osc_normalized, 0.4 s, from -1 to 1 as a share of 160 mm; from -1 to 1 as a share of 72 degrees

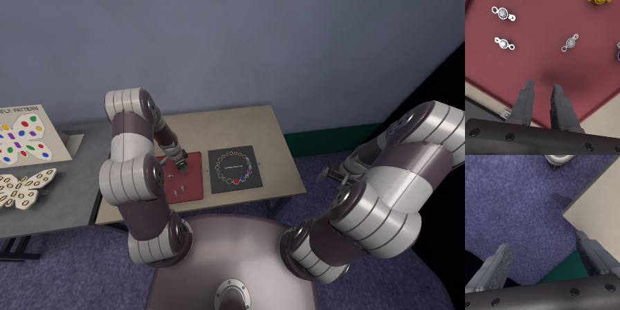R 326 -391 138, 0 1 -100, 43 91 0, 94. L 402 284 59, 0 -1 -100, 75 66 -1, 27. Base. Camera 13 5 797, 55 4 -83, 7 -100 0

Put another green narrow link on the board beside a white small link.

[0.000, 0.002, 0.001, 0.000, 0.000, 0.000, -1.00, -0.205, 0.637, -0.003, 0.006, -0.003, 0.418, 0.43, 0.000, 0.000, 0.000]
